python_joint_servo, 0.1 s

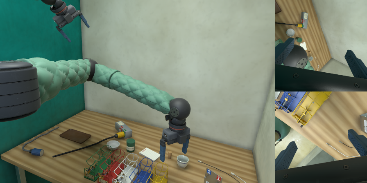R joints 84 32 107 123 102 81 24, 83 -797 243, 0 0 -100, 0 -100 0, 110. L joints 135 -15 -107 77 -51 37 -94, 614 -548 713, 23 -61 -76, -7 -79 61, 110. Torso joints 851. Camera -441 -297 747, 82 -48 -31, -49 -87 4
right.servo_j([1.468, 0.552, 1.872, 2.141, 1.787, 1.414, 0.418])
right.gripper.move(0.110)
left.servo_j([2.364, -0.259, -1.865, 1.349, -0.882, 0.652, -1.640])
left.gripper.move(0.110)
torso.move(0.851)

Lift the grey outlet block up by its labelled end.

right.servo_j([1.477, 0.509, 1.879, 2.130, 1.788, 1.395, 0.469])
right.gripper.move(0.090)
left.servo_j([2.362, -0.259, -1.865, 1.349, -0.882, 0.652, -1.641])
